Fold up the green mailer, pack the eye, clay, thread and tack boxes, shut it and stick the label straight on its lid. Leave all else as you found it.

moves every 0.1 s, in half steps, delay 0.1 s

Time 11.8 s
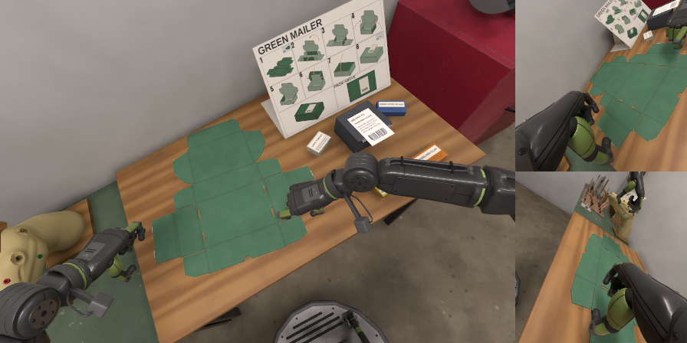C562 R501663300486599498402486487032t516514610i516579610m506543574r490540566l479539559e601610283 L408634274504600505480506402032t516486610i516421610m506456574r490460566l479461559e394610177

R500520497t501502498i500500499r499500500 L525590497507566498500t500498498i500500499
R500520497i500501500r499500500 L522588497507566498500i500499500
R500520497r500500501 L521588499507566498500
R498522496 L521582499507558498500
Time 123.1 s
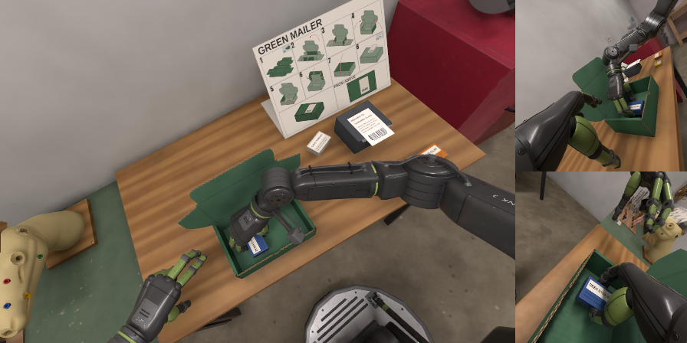C562 R469667286500600500412500452042t515517624i523575625m506574625r490543556l478542551e563621302 L438638259520587546465550421096t515512623i524395625m507394625r490459566l479460560e440611148

R502522501t500510499i500495500m500495499
Rt500503500i500498500m500498500
R503502500t500499500i500501500m500501500
Rt500497500i500503500m500503500
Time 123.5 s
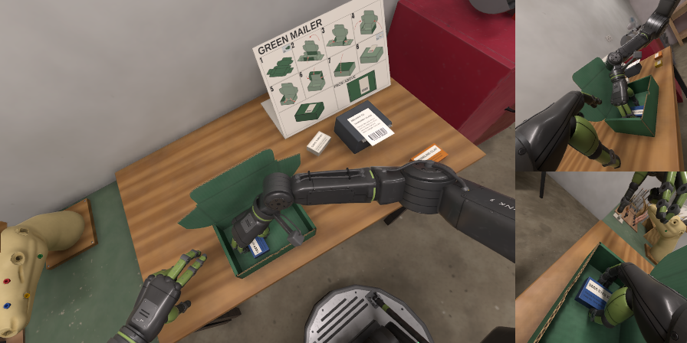C562 R468672287500600500412500452044t515516625i523575626m506575625r490543556l478542551e563623300 L438638259520587546465550421096t515512623i524395625m507394625r490459566l479460560e440611148

Rt500496500i500505500m500505500
Rt500495500i500506500m500506500r500500503l500499504
Rt500498500i500504500r500499503l500499503
Rm500502500r500498507l501498506
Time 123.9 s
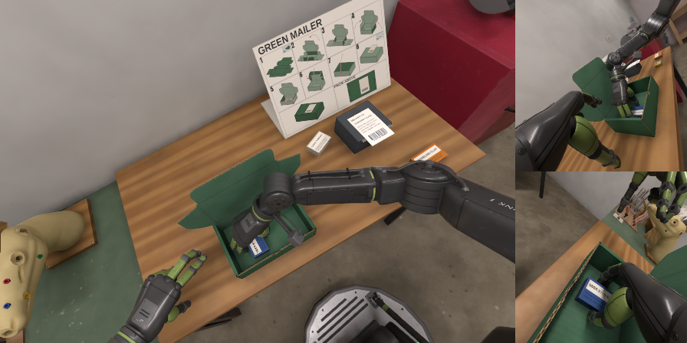C562 R468672287500600500412500452054t515511625i523581626m506581625r490542557l478541553e563623300 L438638259520587546465550421096t515512623i524395625m507394625r490459566l479460560e440611148

Rr500499504l501499503
Rr500500504l500500503
Rr500500502l500500502
Rr500500502
Rr500500502
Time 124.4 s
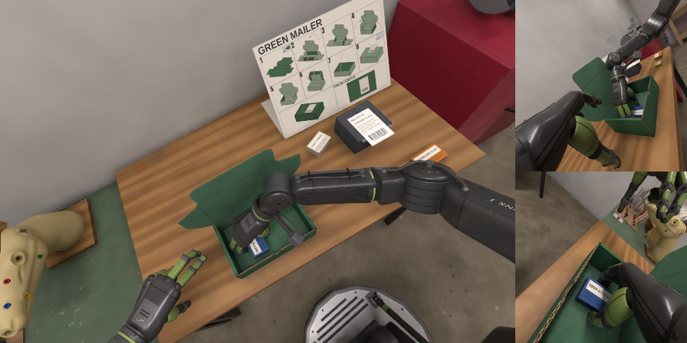C562 R468672287500600500412500452055t515512624i523582626m507582625r490541564l478539558e563623300 L438638259520587546465550421096t515512623i524395625m507394625r490459566l479460560e440611148

Rl501500501
hold
R504496501r500499501
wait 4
R504482498
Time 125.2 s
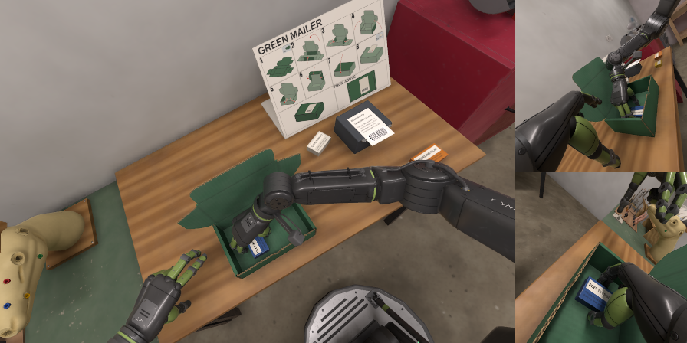C562 R468672287500600500412500452055t515512624i523582626m507582625r490540566l479539559e563623300 L438638259520587546465550421096t515512623i524395625m507394625r490459566l479460560e440611148

R507462498
R510438500e501470521
R516422502
R534420512
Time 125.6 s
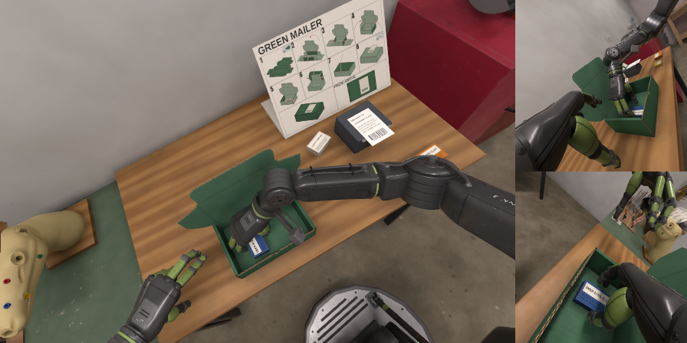C562 R469664287500600500412500452055t515512624i523582626m507582625r490540566l479539559e564620303 L438638259520587546465550421096t515512623i524395625m507394625r490459566l479460560e440611148

R554430525
R580450540
R602472552
R614488559
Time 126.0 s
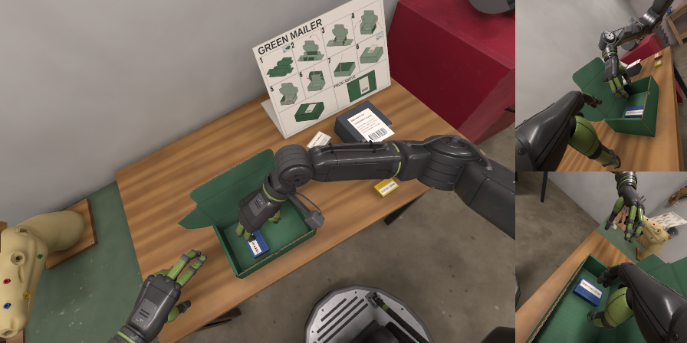C562 R480650292500600500412500452055t515512624i523582626m507582625r490540566l479539559e574615310 L438638259520587546465550421096t515512623i524395625m507394625r490459566l479460560e440611148

R619494562t500494500i500506500m500506500
R619494562t500493500i500507500m500507500
R614492562m500506500
R614494559500502497500e602476499
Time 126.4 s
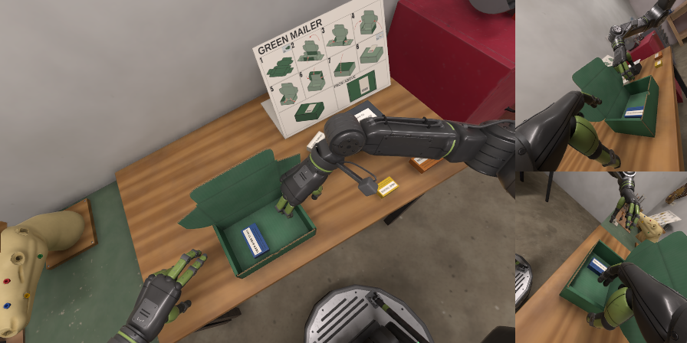C562 R505648305499600500412499453064t515507625i523587626m507587625r490540566l479539559e598614314 L438638259520587546465550421096t515512623i524395625m507394625r490459566l479460560e440611148

R614494559500508497500e605470493
R615494554500522500500
R616498550500538500500
R620502548500556500500
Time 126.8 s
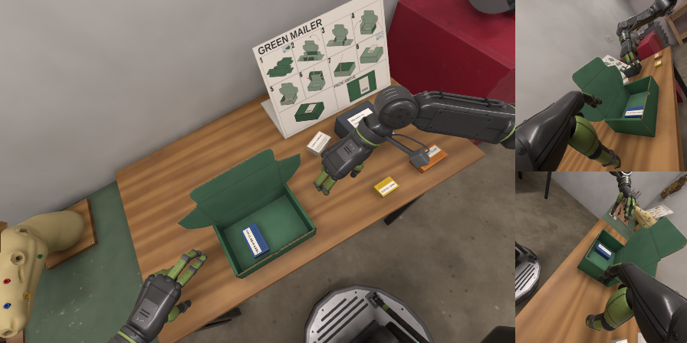C562 R530647317500600500409500460069t515505624i523589626m507589625r490540566l479539559e622609311 L438638259520587546465550421096t515512623i524395625m507394625r490459566l479460560e440611148

R618504544500570500500
R618506544498578499500
R619506542498582499500
R621504544500582500500
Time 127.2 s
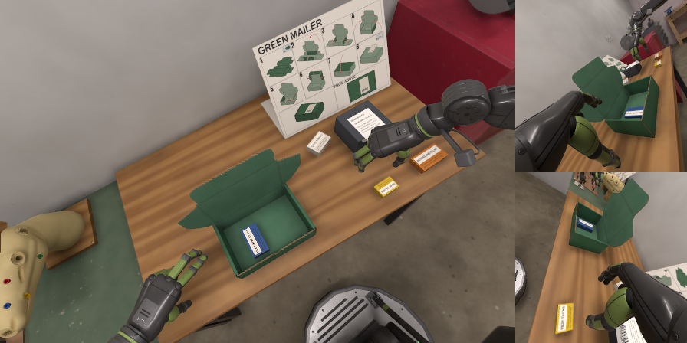C562 R555648327500600500400500508069t515505624i523589626m507589625r490540566l479539559e648595299 L439638259520587546465550421096t515512623i524395625m507394625r490459566l479460560e440611148

R619504542500582500500
R613506540500580500500
R606506537500574500500e525438456
R586504529500560500500
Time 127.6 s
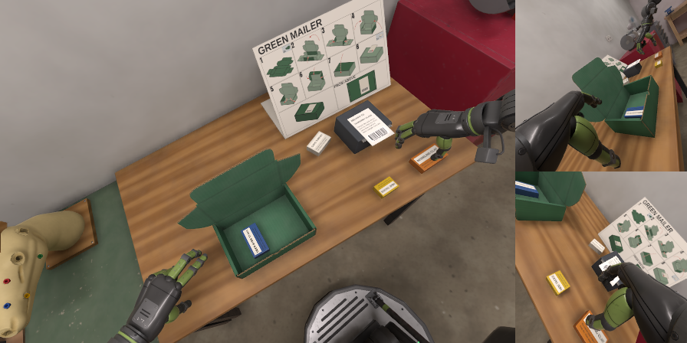C562 R581649337500600500423500564069t515505624i523589626m507589625r490540566l479539559e661573287 L438638259520587546465550421096t515512623i524395625m507394625r490459566l479460560e440611148

R563500524500544500500
R534500512500524500500
hold
hold
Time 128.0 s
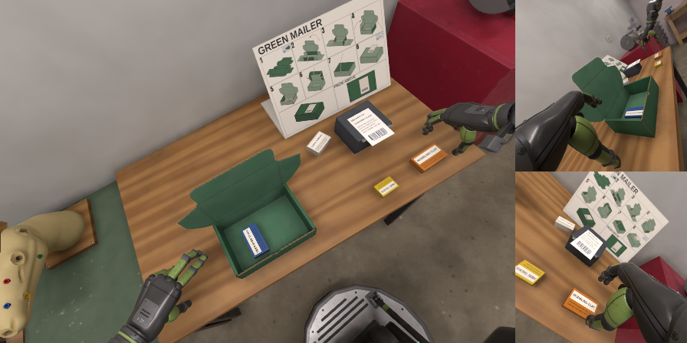C562 R595650342500600500448500585069t515505624i523589626m507589625r490540566l479539559e663567281 L439638259520587546465550421096t515512623i524395625m507394625r490459566l479460560e440611148

hold
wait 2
R498498499
R497500498
hold
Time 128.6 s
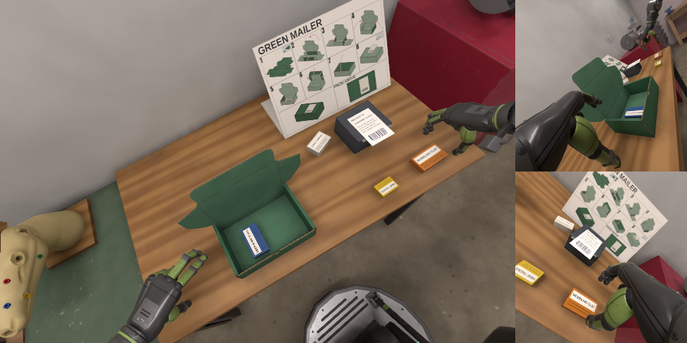C562 R595650342500600500448500586069t515505624i523589626m507589625r490540566l479539559e663567281 L439638259520587546465550421096t515512623i524395625m507394625r490459566l479460560e440611148

hold
hold
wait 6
R501510498
R501526498
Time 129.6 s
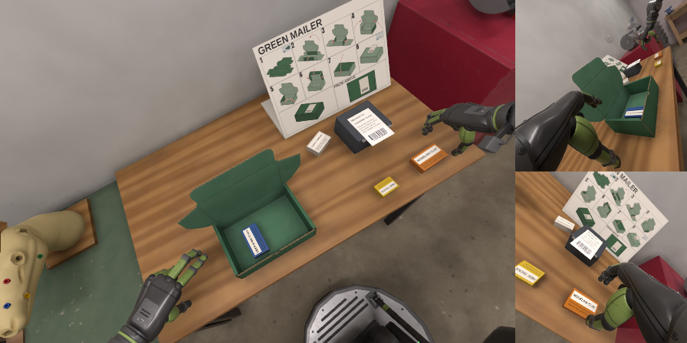C562 R595650342500600500448500586069t515505624i523589626m507589625r490540566l479539559e663567282 L438638259520587546465550421096t515512623i524395625m507394625r490459566l479460560e440611148

R500544500
R502554501
R503556500
R501552498t500503500i500497500m500496500
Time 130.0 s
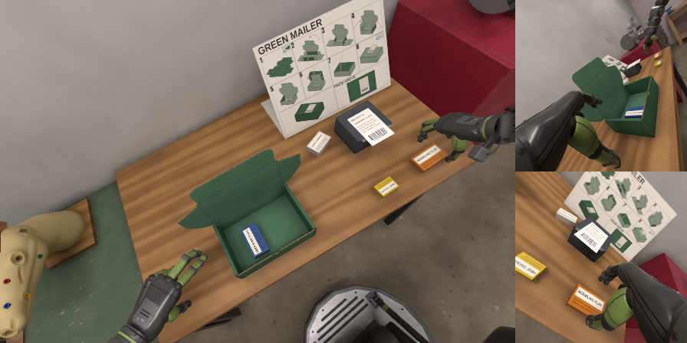C562 R595661342500600500448500586069t515505624i523589626m507589625r490540566l479539559e662572285 L438638259520587546465550421096t515512623i524395625m507394625r490459566l479460560e440611148

R501546498t500505500i500499500m500498500
R500540497t500503500i500497500m500497500
R501528498t500504500m500498500
R501520498t499500500m500499500
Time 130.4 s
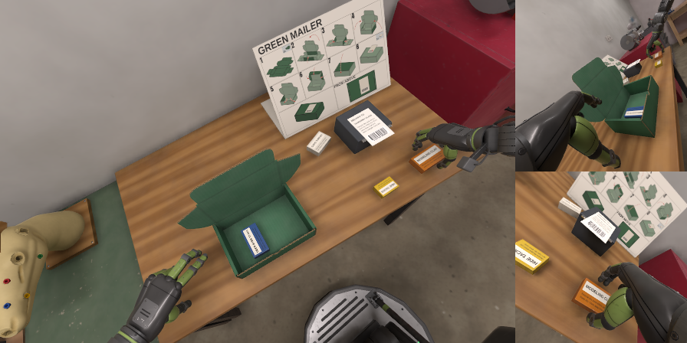C562 R595671342500600500448500585063t515509624i523586626m507586625r490540566l479539559e660577288 L438638259520587546465550421096t515512623i524395625m507394625r490459566l479460560e440611148

Rt500499500
Rt500499500
hold
Rt500504500i500496500m500495500
hold
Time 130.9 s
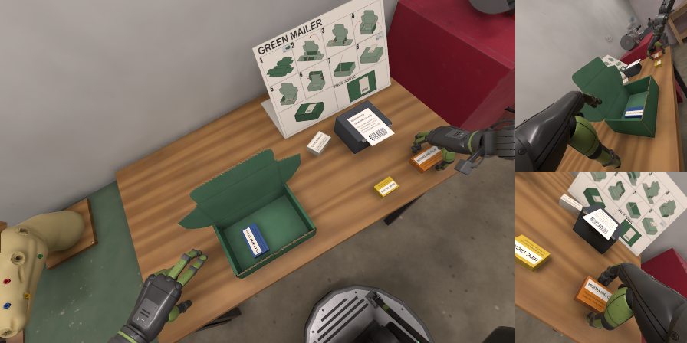C562 R595672342500600500448500586061t515509624i523585626m506585625r490540566l479539559e660579289 L438638259520587546465550421096t515512623i524395625m507394625r490459566l479460560e440611148

Rt500504500i500496500m500495500
Rt500504500i501495500m500495500
Rt500504500i501495500m500495500
Rt500504500i500495500m500495500
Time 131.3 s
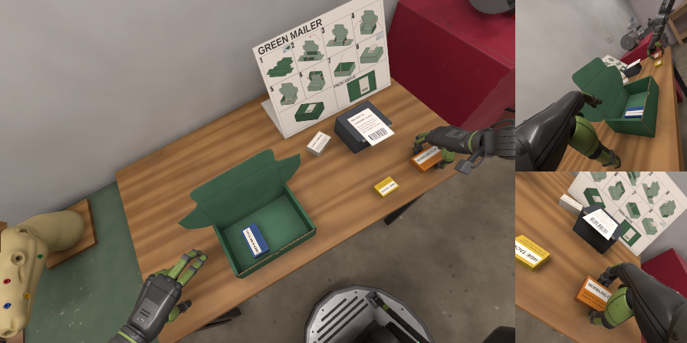C562 R595672342500600500448500586050t515514625i524579626m506578625r490540566l479539559e660579288 L438638259520587546465550421096t515512623i524395625m507394625r490459566l479460560e440611148

Rt500499500i500494500m500495500
Rt500501500i500499500m500499500
Rt500508499i500498499m500497499r500500499l500500499
Rt501514498i499497499m500496498r500500497l500500497
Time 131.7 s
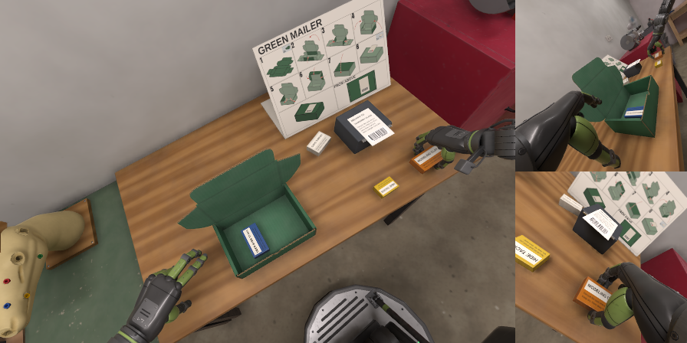C562 R595672342500600500448500586047t515513625i524576626m506576626r490540566l479539559e660579288 L438638259520587546465550421096t515512623i524395625m507394625r490459566l479460560e440611148

R500496500t501515498i499495499m500495498
R500488500t501514498i499493499m500493498r500500497l501501497
R498470499r500500497
R500450497l501501498
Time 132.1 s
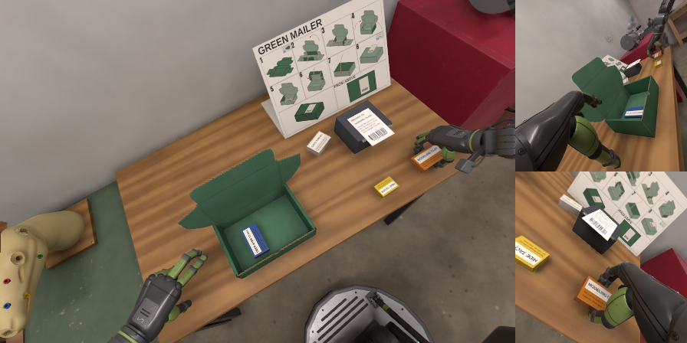C562 R595671342500600500448500586045t515516624i524576625m507576625r490540562l479540556e660579288 L439638259520587546465550421096t515512623i524395625m507394625r490459566l479460560e440611148

R500432497r500500497l500500498
R500420497
R500424497r500501497l500500498
R501438498
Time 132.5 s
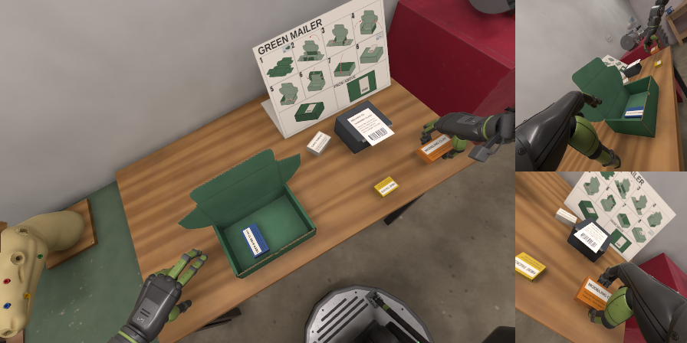C562 R595657342500600501448500586045t515516624i524576625m507576625r490540559l479540553e662571284 L439638259520587546465550421096t515512623i524395625m507394625r490459566l479460560e440611148

R501458498
Rr500501498l500501499
hold
R500498500
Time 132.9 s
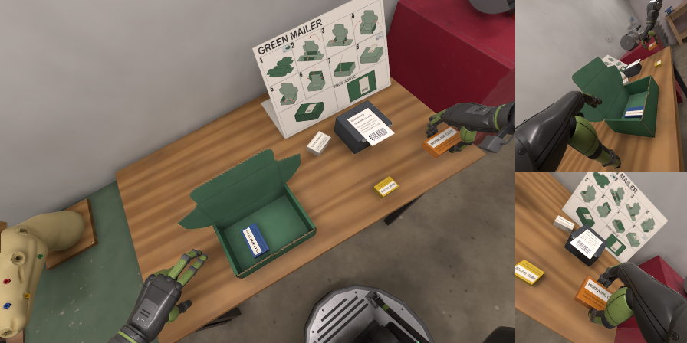C562 R595650342500600500448500586045t515516624i524576625m507576625r490541557l478541552e663566281 L438638259520587546465550421096t515512623i524395625m507394625r490459566l479460560e440611148

Rr500502499l500501499
hold
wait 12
R477494490500484500500
R449494481500466500500
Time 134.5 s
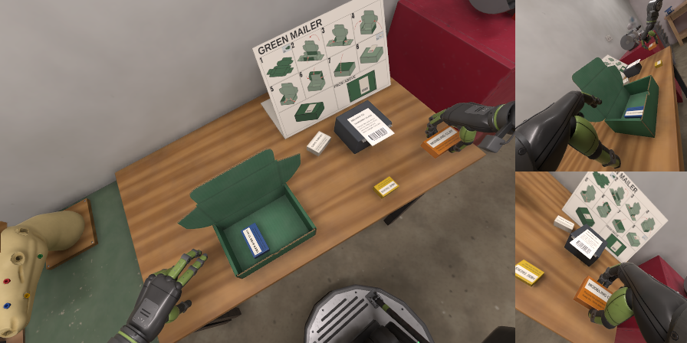C562 R595650342500600500447500585045t515516624i524576625m507576625r490543556l478542551e663567282 L439638259520587546465550421096t515512623i524395625m507394625r490459566l479460560e440611148

R422492470500450500500
R406490464500436500500
R394490460500426500500
R388490458500422500500
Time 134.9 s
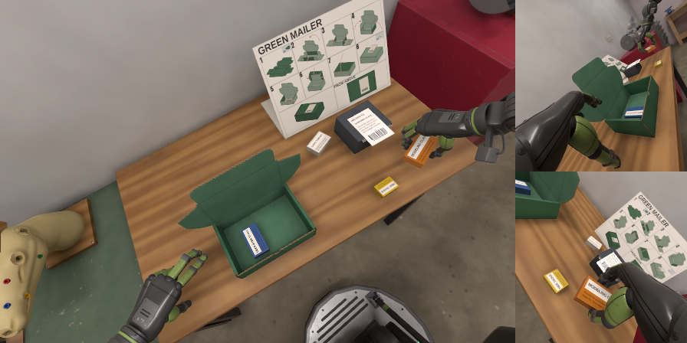C562 R577649335500600500418500557045t515516624i524576625m507576625r490543556l478542551e660573287 L438638259520587546465550421096t515512623i524395625m507394625r490459566l479460560e440611148

R384490457502422501500
R384488457502420501500e419604564
R386488457502422501500t499513498i500493499m499493498
R385488456502424501500
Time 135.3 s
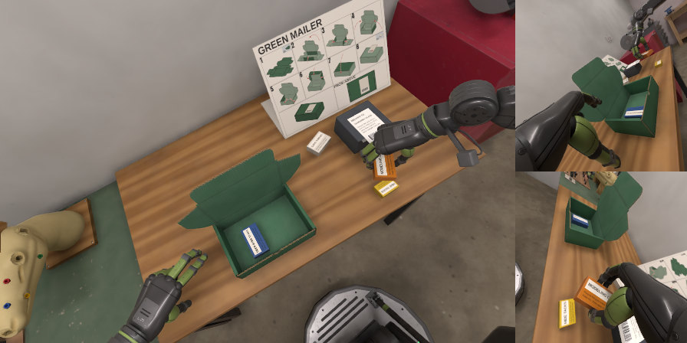C562 R552648327500600499400500501045t515516624i524576625m507575625r490543556l478542551e648595299 L439638259520587546465550421096t515512623i524395625m507394625r490459566l479460560e440611148

R386494451502434501500
R385494448502446501500
R388498445503466500500
R389500441502482501500t502514498
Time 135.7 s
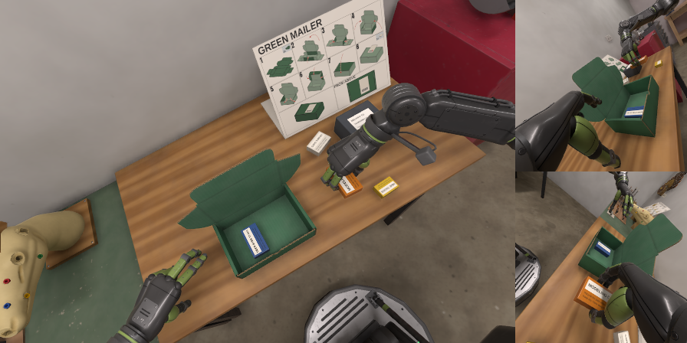C562 R527647316500600500410500457044t514516624i524575625m506576625r490543556l478542551e621610311 L438638259520587546465550421096t515512623i524395625m507394625r490459566l479460560e440611148

R390504439
R391504438500498500500e395512504
R396506441
R407510447
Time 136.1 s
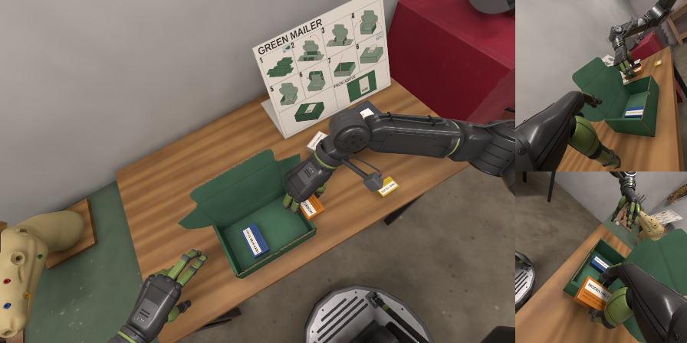C562 R502648303501600500412501452044t515516624i524575625m506575625r490543556l478542551e597615313 L438638259520587546465550421096t515512623i524395625m507394625r490459566l479460560e440611148

R424526458
R445542470
R467560484
R484570495
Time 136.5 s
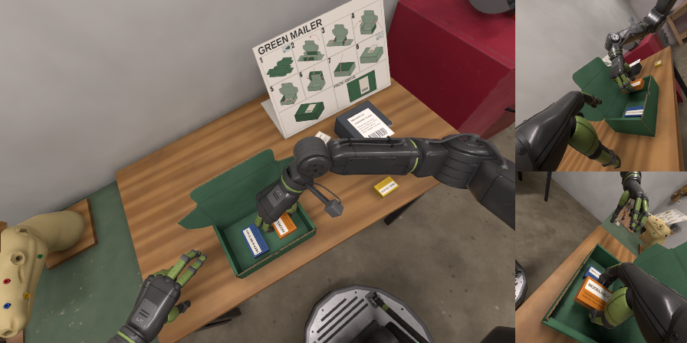C562 R486656295501600500412501452044t515516624i524575625m506575625r490543556l478542551e581618310 L438638259520587546465550421096t515512623i524395625m507394625r490459566l479460560e440611148

R496566499
R500554500
R500534500
R502520501t501510499i499495500m500495499
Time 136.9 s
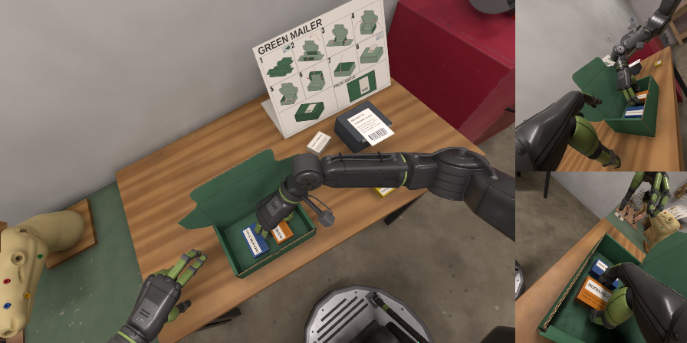C562 R485670295501600500412500452044t515516624i524575625m506575625r490543556l478542551e579624306 L438638259520587546465550421096t515512623i524395625m507394625r490459566l479460560e440611148

R502508501t500503500i500498500m500498500
Rt500499500i500501500m500501500
Rt500497500i500503500m500503500
Rt500496500i500505500m500505500
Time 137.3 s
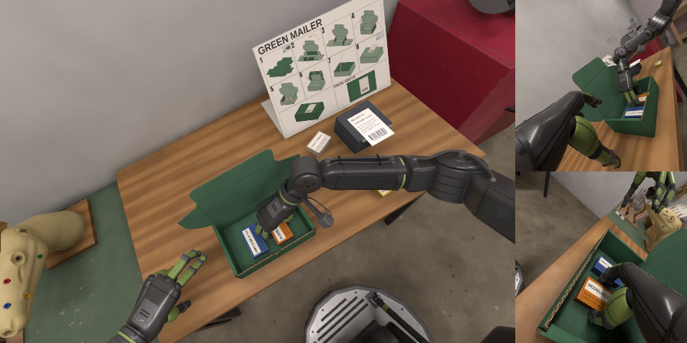C562 R484672295500600500412500452048t515514624i524576626m506576625r490543556l478542551e579625305 L438638259520587546465550421096t515512623i524395625m507394625r490459566l479460560e440611148

Rt500495500i500506500m500507500r500498504l500498503
Rt500498500l501497505
Rm500503500r500498507l500499503
Rr500500504l501499505
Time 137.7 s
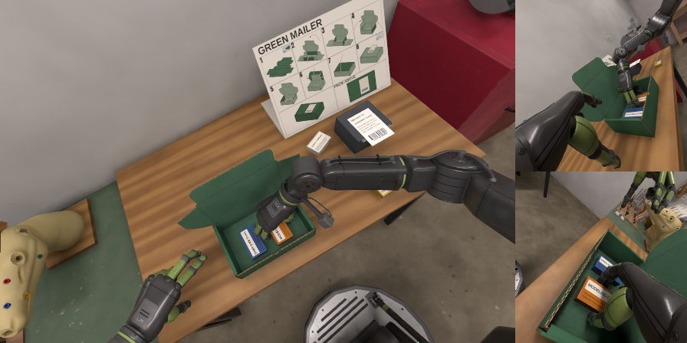C562 R484672295500600500412500452058t515510624i524583626m506583625r490541559l478540554e579625305 L438638259520587546465550421096t515512623i524395625m507394625r490459566l479460560e440611148

Rr500500502
Rr500500502l501499504
Rr500499503l500500502
Rr500500502
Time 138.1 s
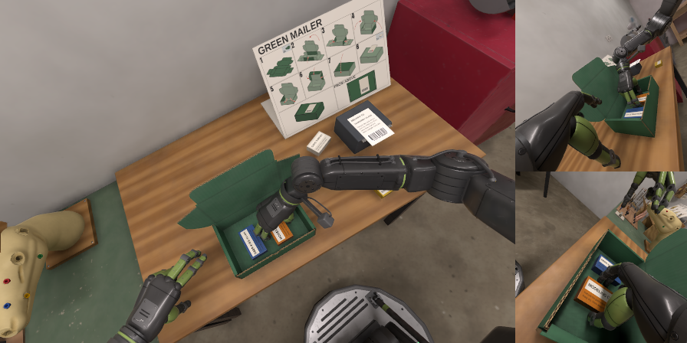C562 R484672295500600500412500452058t515510624i524583626m506583625r490541564l479539559e579625305 L438638259520587546465550421096t515512623i524395625m507394625r490459566l479460560e440611148

Rr500500502
hold
R504498501
hold
R506498499
hold
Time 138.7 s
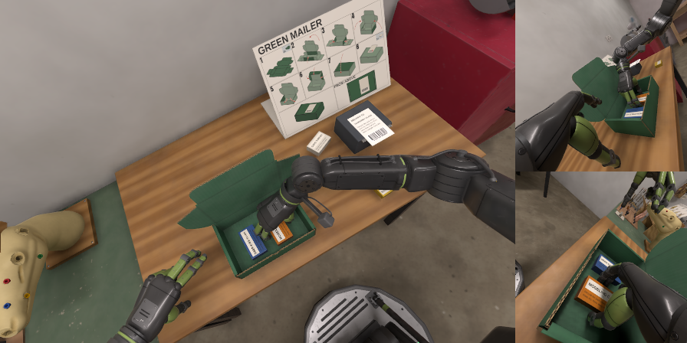C562 R485672296500600500412500452058t515510624i524583626m506583625r490540566l479539560e579625305 L438638259520587546465550421096t515512623i524395625m507394625r490459566l479460560e440611148

R503498500
hold
hold
R503482500
R504462498
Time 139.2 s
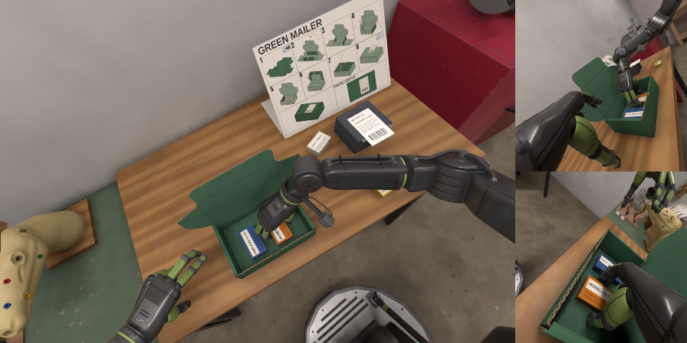C562 R485672295500600500412500452058t515510624i524583626m506583625r490540566l479539560e579625305 L438638259520587546465550421096t515512623i524395625m507394625r490459566l479460560e440611148

R508436499
R516420502
R534420512
R554428525e545464527
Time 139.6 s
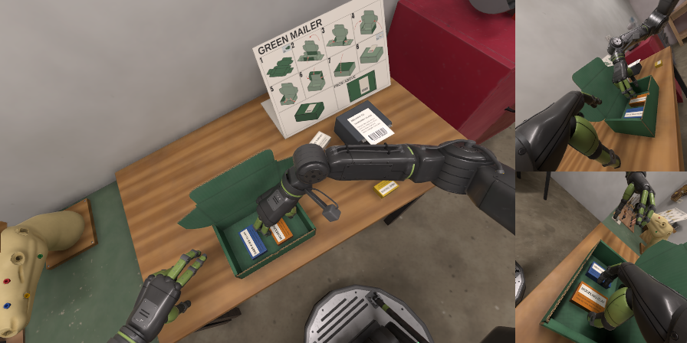C562 R487658296500600500412500452058t515510624i524583626m506583625r490540566l479539560e580621308 L438638259520587546465550421096t515512623i524395625m507394625r490459566l479460560e440611148

R580450540
R602470552t500497500i500504500m500504500
R612484558
R614488562500502500500
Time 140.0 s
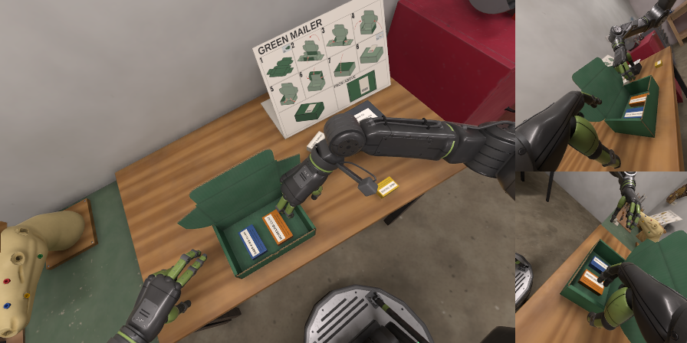C562 R505648305500600500412500452061t515509624i524585626m506585625r490540566l479539560e595615313 L438638259520587546465550421096t515512623i524395625m507394625r490459566l479460560e440611148

R602492565500508500500
R589494572498516499500
R559498584498536499500
R525502598500558500500
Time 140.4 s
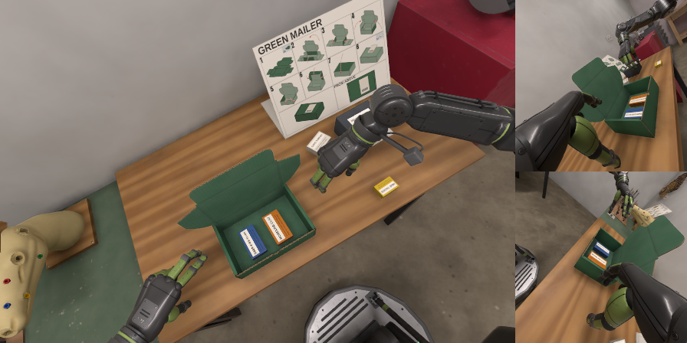C562 R526647320500600500408500461064t514508624i524587626m506587625r490540566l479539560e616611312 L438638259520587546465550421096t515512623i524395625m507394625r490459566l479460560e440611148

R495506610500578500500
R476506618500590500500
R468506615500592500500
R468506609501588498500
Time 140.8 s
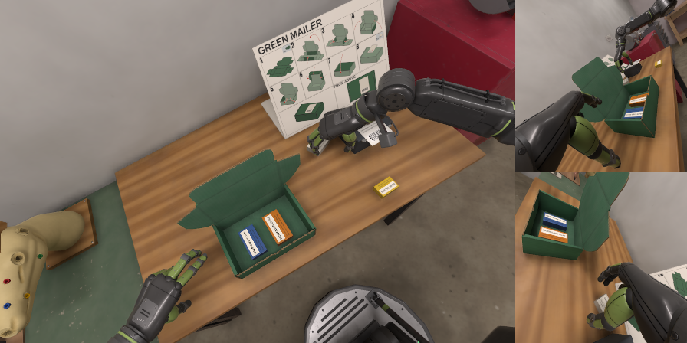C562 R525649345500600499402500519064t514508624i524587626m506587625r490540566l479539560e618610312 L438638259520587546465550421096t515512623i524395625m507394625r490459566l479460560e440611148

R474504589503570500500e449496513
R481502564502552501500e457496510
R490498533502528501500
R497498508503510500500
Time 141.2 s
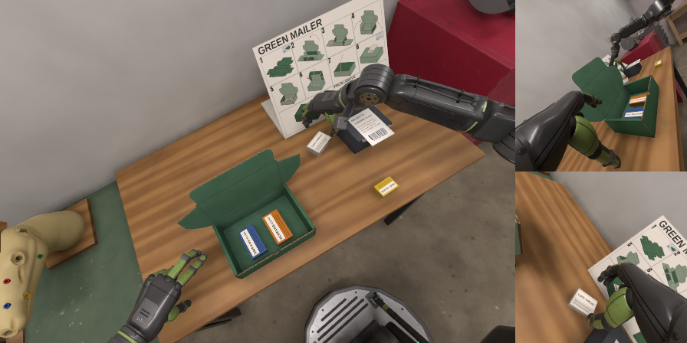C562 R520650362500600499421501562064t514508624i524587626m506587625r490540566l479539560e608610314 L438638259520587546465550421096t515512623i524395625m507394625r490459566l479460560e440611148

hold
hold
hold
hold
R498498499
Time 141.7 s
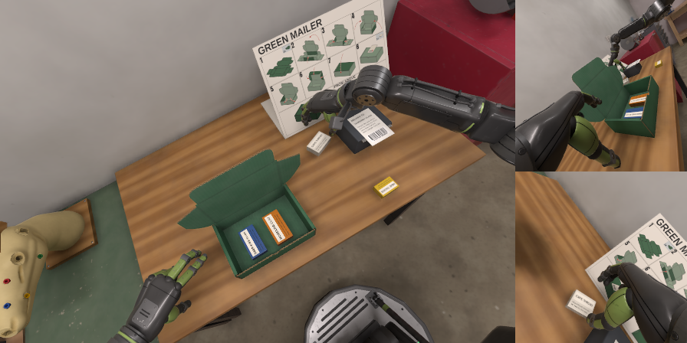C562 R520650362500600500423500563064t515508624i524587626m506587625r490540566l479539560e606610315 L438638259520587546465550421096t515512623i524395625m507394625r490459566l479460560e440611148

hold
hold
R501498498
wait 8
R503512500
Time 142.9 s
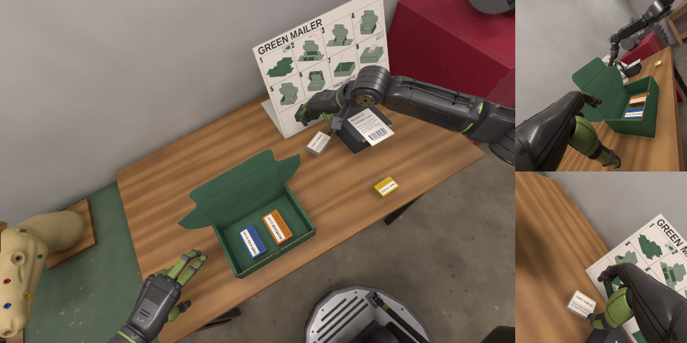C562 R519650362500600500423500563064t515508624i524587626m506587625r490540566l479539560e606610315 L438638259520587546465550421096t515512623i524395625m507394625r490459566l479460560e440611148

R503528500
R504544498
R504552498
R503556500
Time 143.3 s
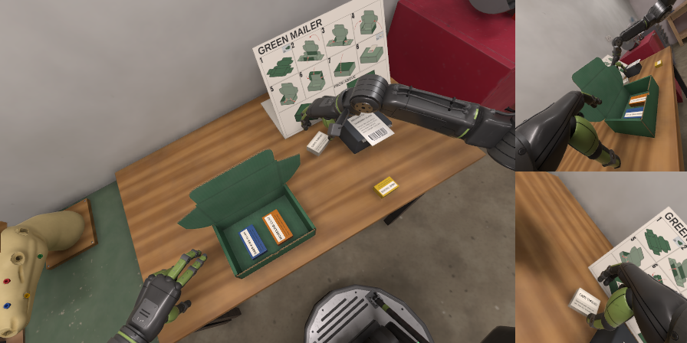C562 R520657362500600500423500563064t514508624i524587626m506587625r490540566l479539560e606613314 L438638259520587546465550421096t515512623i524395625m507394625r490459566l479460560e440611148

R503554500t500503500i500496500m500496500
R503546500t501505500i499498500m500498500r500500499
R501538498t500503500i500497500m500496500r499500500
R501528498t500504500i500498500
